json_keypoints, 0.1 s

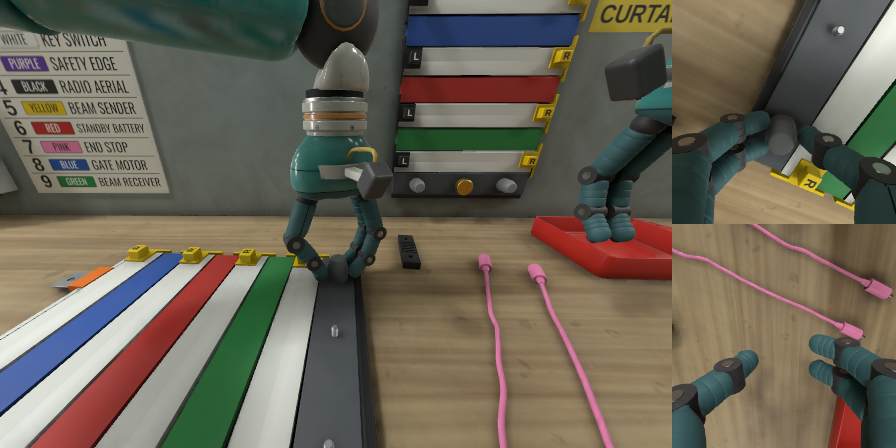R 373 -257 965, 0 0 -100, 100 3 0, 40, tips 0 -30 146, 12 28 147, -12 28 147. L 445 0 895, -1 -1 -100, -38 92 0, 22, tips 0 20 145, 12 -19 146, -12 -19 146. Base. Head 0 24. Camera 200 0 1056, 91 0 -41, 0 -100 0
{"right": {"points": [373.0, -256.8, 1084.7, 342.4, -258.0, 964.9, 402.7, -256.0, 964.6], "thumb": [0.0, -29.5, 145.9], "index": [11.5, 27.8, 146.6], "middle": [-11.5, 27.8, 146.7]}, "left": {"points": [445.8, 0.1, 1015.0, 436.9, 18.9, 895.0, 452.9, -19.8, 895.1], "thumb": [0.0, 19.6, 145.4], "index": [11.5, -19.2, 146.4], "middle": [-11.5, -19.5, 146.0]}, "base": [0.0, 0.0, 0.000], "head": [-0.002, 0.417]}

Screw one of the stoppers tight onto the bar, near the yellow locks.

{"right": {"points": [372.9, -256.8, 1084.9, 342.3, -258.0, 965.0, 402.7, -255.9, 964.8], "thumb": [0.0, -29.2, 145.9], "index": [11.5, 27.9, 146.6], "middle": [-11.5, 28.0, 146.6]}, "left": {"points": [445.7, -0.3, 1015.6, 434.2, 17.9, 895.5, 455.6, -19.9, 895.6], "thumb": [0.0, 21.2, 145.4], "index": [11.5, -20.7, 146.4], "middle": [-11.5, -20.1, 146.0]}, "base": [-0.1, 0.0, 0.000], "head": [-0.005, 0.417]}
